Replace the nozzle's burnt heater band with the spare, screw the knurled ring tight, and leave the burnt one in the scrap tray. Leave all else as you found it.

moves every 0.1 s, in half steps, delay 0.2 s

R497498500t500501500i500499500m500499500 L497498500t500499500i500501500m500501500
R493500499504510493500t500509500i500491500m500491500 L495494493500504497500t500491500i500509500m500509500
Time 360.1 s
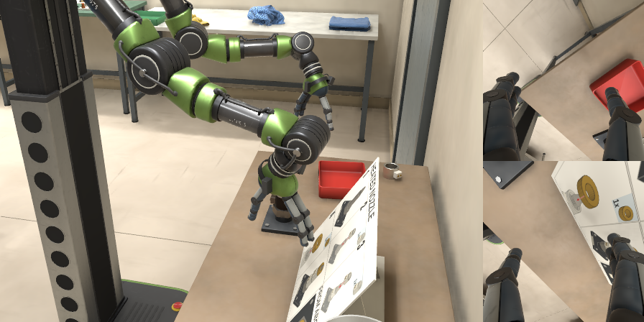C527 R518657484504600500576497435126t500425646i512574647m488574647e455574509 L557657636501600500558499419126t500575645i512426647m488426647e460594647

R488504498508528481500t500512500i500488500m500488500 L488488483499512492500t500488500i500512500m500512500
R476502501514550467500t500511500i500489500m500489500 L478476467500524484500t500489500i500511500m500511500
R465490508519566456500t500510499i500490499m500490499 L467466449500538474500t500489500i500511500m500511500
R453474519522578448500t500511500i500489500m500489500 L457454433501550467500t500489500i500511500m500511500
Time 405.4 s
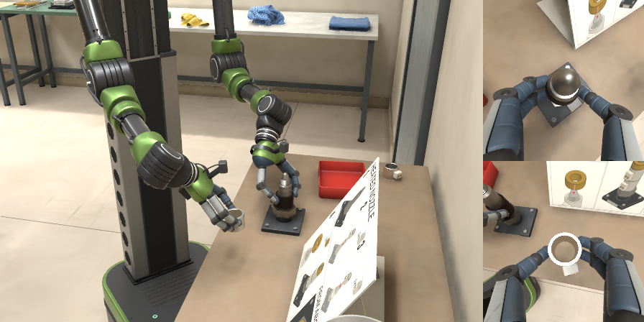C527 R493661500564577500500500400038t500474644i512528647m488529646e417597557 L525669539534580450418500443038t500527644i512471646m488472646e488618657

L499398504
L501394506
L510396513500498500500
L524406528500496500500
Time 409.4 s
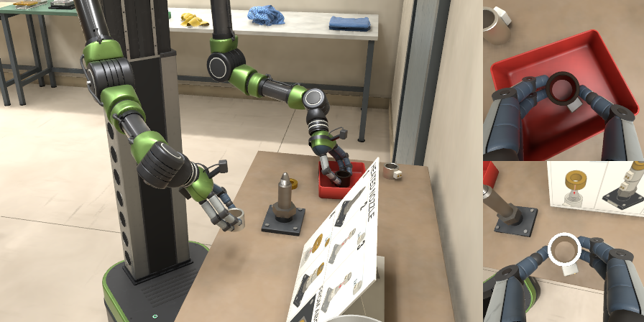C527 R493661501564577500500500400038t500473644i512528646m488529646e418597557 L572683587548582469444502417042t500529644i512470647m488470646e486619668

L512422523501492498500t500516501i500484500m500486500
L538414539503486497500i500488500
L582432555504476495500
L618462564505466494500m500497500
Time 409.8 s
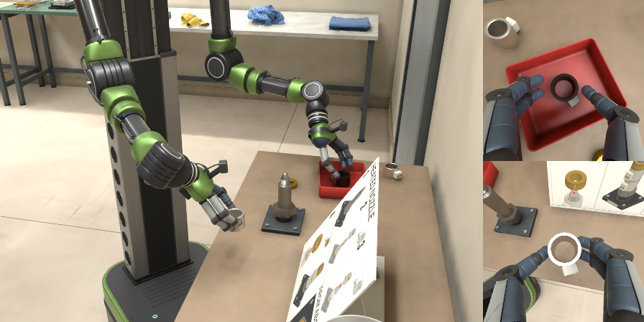C527 R493661501564577500500500400038t500473644i512528646m488529646e418597557 L573675589549582470445502416063t500540645i512459647m488460646e484619669

R499498502 L642488570506460492500
L644504567506460492500
L620516550505470494500
L588526531
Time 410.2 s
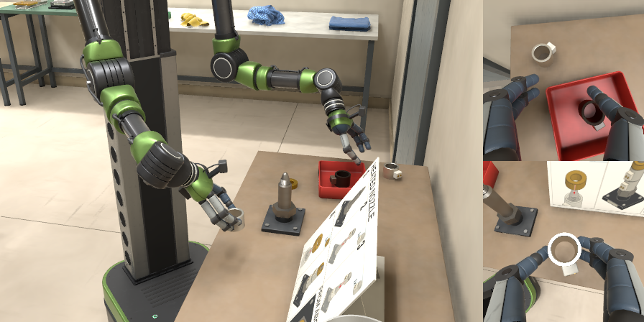C527 R493661501564577500500500400038t500473644i512528646m488529646e418597557 L594669600556581483463506407073t500546645i512455647m488455646e492619666

L550524515
hold
hold
hold
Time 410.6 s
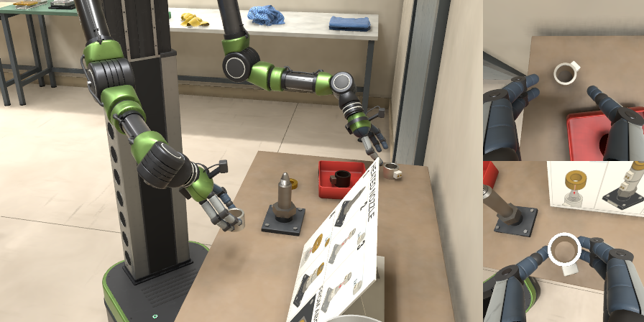C527 R493661501564577500500500400038t500473644i512528646m488529646e417597557 L605673604559580488470508405073t500546645i512455647m488455646e498618663

hold
L505514497t500495500i500504500m500504500
L515528491i500505500m500505500
L523540488t500495500i500505500m500505500
L527544486t500495500i500505500m500505500
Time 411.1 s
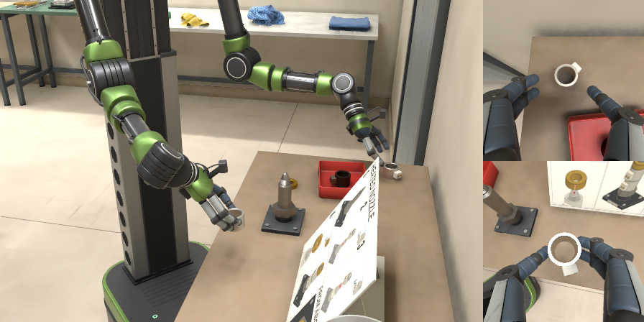C527 R493661501564577500500500400038t500473644i512528646m488529646e417597557 L605674604559580488471508405072t500545645i512456647m488456646e499618663

L526542490t500495500i500505500m500505500
L522536492t500495500i500505500m500505500
L515524497t500495500i500505500m500505500
L510514498t500495500i500505500m500505500
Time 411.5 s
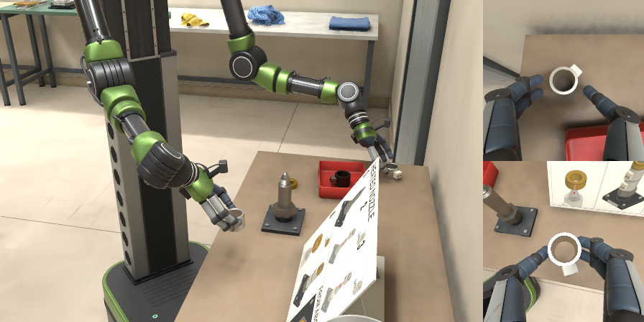C527 R493661501564577500500500400038t500473644i512528646m488529646e417597557 L610681602559580488471508405059t500538645i512462647m488462646e505616660

L504508501t500495500i500505500m500505500
Lt500495500i500505500m500505500
Lt500496500i500505500m500505500
Lt500495500i500505500m500505500
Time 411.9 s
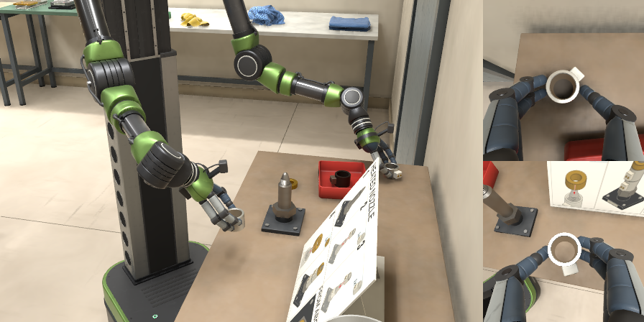C527 R493661501564577500500500400038t500473644i512528646m488529646e417597557 L612684601559580488471508405048t500533645i512467647m488468647e508615659

Lt500501500i500501500m500505500
Lt500495499i500505499m500504499
Lt500482494i500515496m500513496
L499494502t500470488i500523493m500521493
L497474500t500468486i500525491m500524492
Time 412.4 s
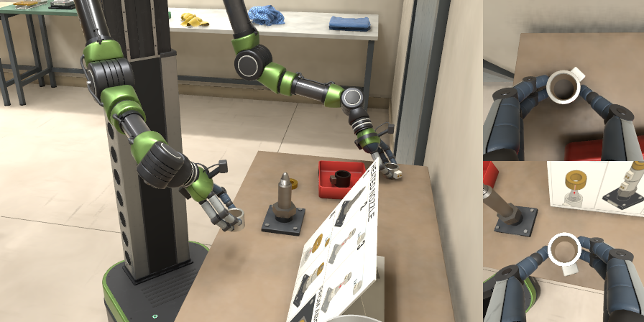C527 R493661501564577500500500400038t500473644i512528646m488529646e417597557 L612684601559580488471508405041t500530645i512471647m488472647e508615659

L494452498t500469487i500526491m500525492
L477432487498510499500i500527491
L455422473498522499500m500525491
L426426452500538500500
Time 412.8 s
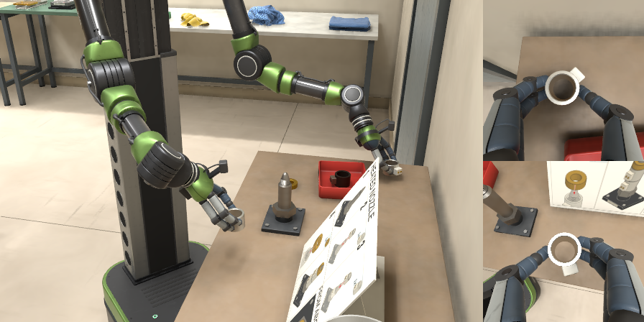C527 R493661501564577500500500400038t500473644i512528646m488529646e417597557 L612681601559580488470508405038t500527644i512471646m488473646e507615659

L403434435500550500500
L385442423500560500500
L377444417500564500500
L374446414500566500500
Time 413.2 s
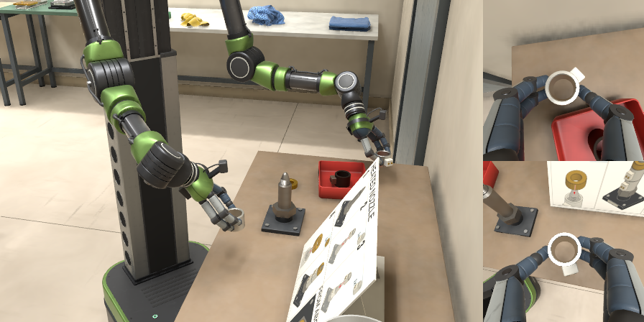C527 R493661501564577500500500400038t500473644i512528646m488529646e417597557 L601670593556580477452508412038t500527644i512471646m488473646e502617661

L372446413499566502500
L371446411499568502500
L371446411499568502500
L372444410499568502500
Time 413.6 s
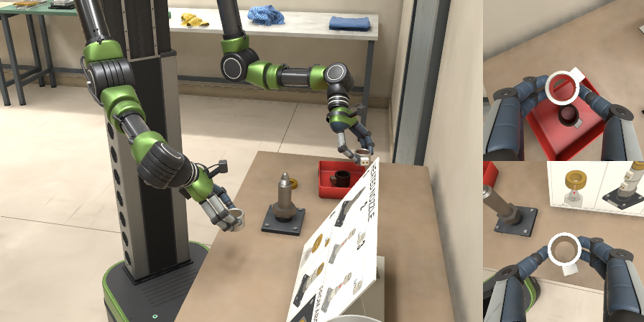C527 R493661501564577500500500400038t500473644i512528646m488529646e417597557 L579660577542580457422508437038t500527644i512472646m488473646e497618661

L374444411499568502500
L374444411499568502500
L374446411499568502500
L376446411500568500500
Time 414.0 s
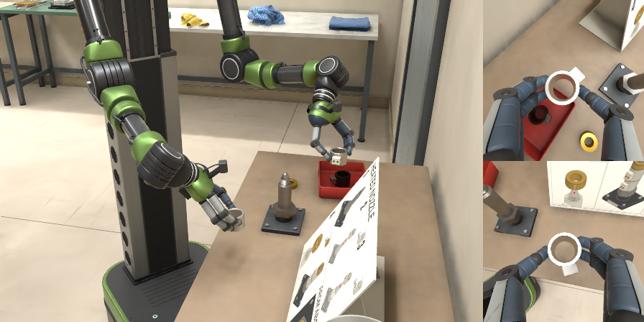C527 R493661501564577500500500400038t500473644i512528646m488529646e417597557 L561653565527580446407508465038t500527644i512472646m488473646e497617658

L380450413499566502500
L387460420499556502500
L396472427499542502500
L410488439499526502500
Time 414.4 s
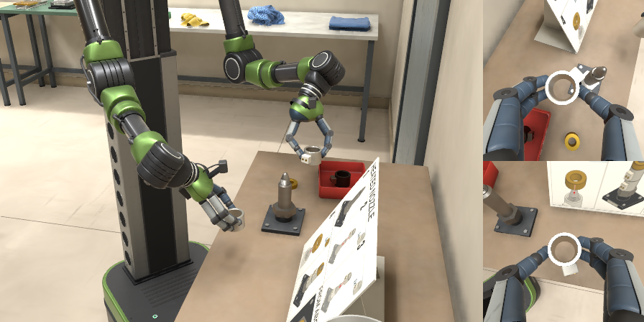C527 R493661501564577500500500400038t500473644i512528646m488529646e417597557 L542645551506580440400508500038t500527644i512472646m488473646e500616650

L429498451
L455502470
hold
L491500498
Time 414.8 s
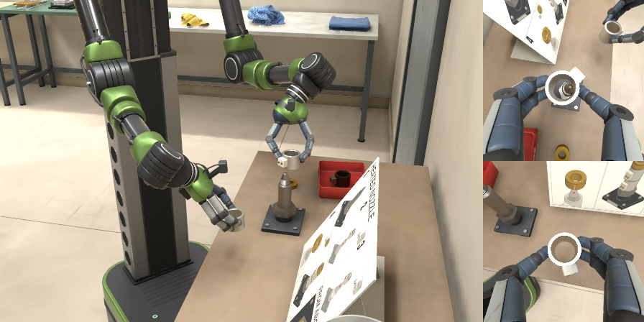C527 R493661501564577500500500400038t500473644i512528646m488529646e417597557 L527644540497580440401507515038t500527644i512472646m488473646e500614643

hold
hold
L496514505504500498500
L493532505507502498500
L493550505508506496500
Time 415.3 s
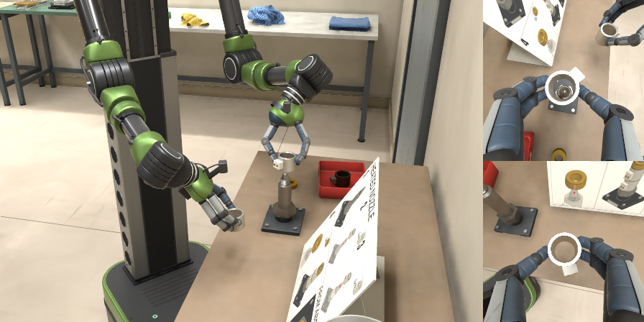C527 R493661501564577500500500400038t500473644i512528646m488529646e417597557 L526644539497580439401507515038t500527644i512472646m488473646e500614643

L497558503504512498500
L500562503501520498500
L503566503500530500500
L504570501501552498500
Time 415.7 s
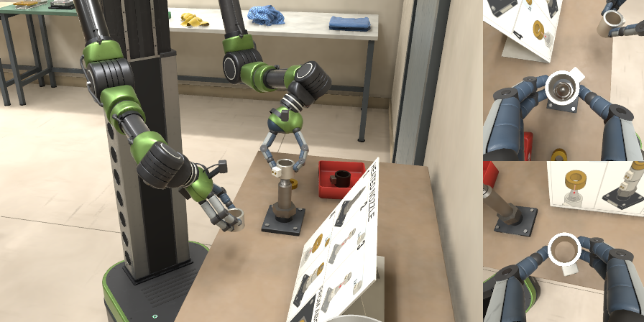C527 R493661501564577500500500400038t500473644i512528646m488529646e417597557 L526650540496582442402508518038t500527644i512472646m488473646e500613642

L507574501501572498500
L506570499500588500500
L507562498500592500500
L506546499500586500500
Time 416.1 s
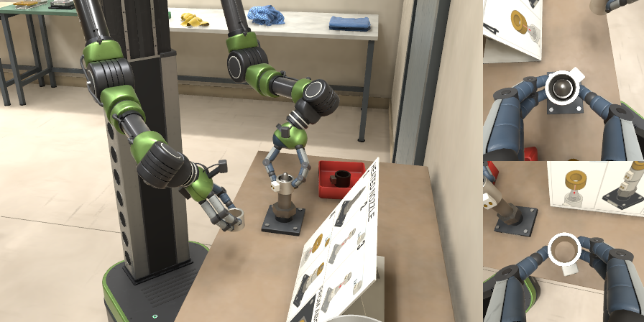C527 R493661501564577500500500400038t500473644i512528646m488529646e417597557 L526662540483582445409508540038t500527644i512472646m488473646e504610636

Rt500528490m500472489 L504532498500576500500
L502516501500554500500
hold
L497498503501514498500
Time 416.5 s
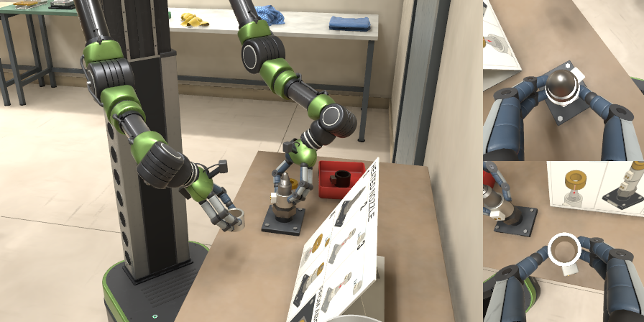C527 R493661501564577500500500400038t500473645i512527646m488528646e417597557 L527672540458581460440508580037t500527644i512472646m488473646e518592615

hold
Rt500530488i500474490m500474491 Lt500470488m500525491
hold
L497498503t500473490i500524492m500523492
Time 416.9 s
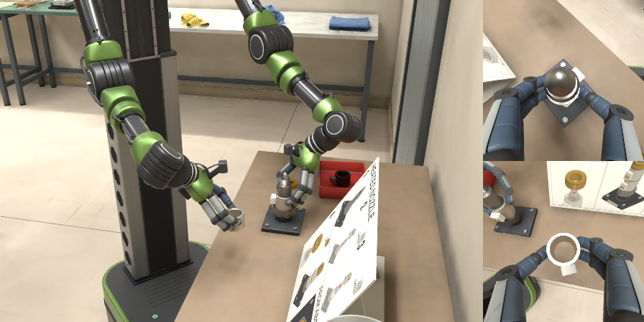C527 R493661501564577500500500400038t500472645i512526645m488527645e417597558 L527672540455582464448508585037t500527644i512472646m488473646e519589612

Lt500487497i500511498m500511498
L497496503t500501500i500499500m500499500
Lt500501500i500498500m500498500
L497494503t500502500i500497500m500497500
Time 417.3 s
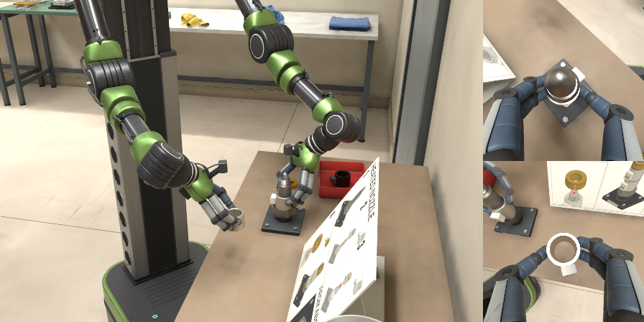C527 R493661501564577500500500400038t500472645i512527645m488527645e417597558 L527672540455582465448508585041t500529644i512470647m488472646e519588611

L496490505500486500500t500503500i500497500m500497500
L496484505500466500500t500510500i500491500m500490500
R502494507 L494472511500444500500t500518500i500486500m500485500
R507490514500504500500 L494456513500428500500t500514501
R513486521500506500500 L492438519499420502500t500507501
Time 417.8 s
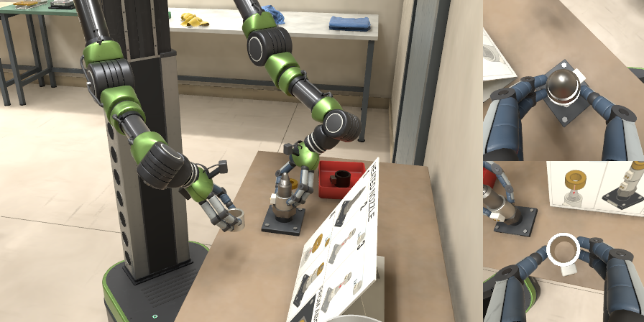C527 R493661500564577500500500400038t500472645i512527645m488527645e417597558 L527671539457582462443508582049t500533644i512467647m488468646e517593615

R522480533500512500500 L492416525499416502500m500497500
R533472545500516500500 L493404533499424502500i500499500
R544464557502520501500 L497412541499444502500
R552460566502524501500 L500436547503456505500
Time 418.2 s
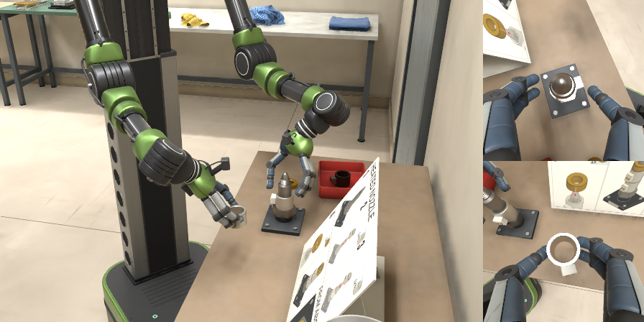C527 R495659503564577498496500400038t500472645i512527645m488527645e417601563 L527662541479583448413508548074t500546645i512455647m488455646e505610636

R558456571502526501500 L505470553513438513500
R558456574502528501500 L507498560522410521500
R560454575502528501500 L508518572528386529500
R558452577502528501500 L510526579530376530500
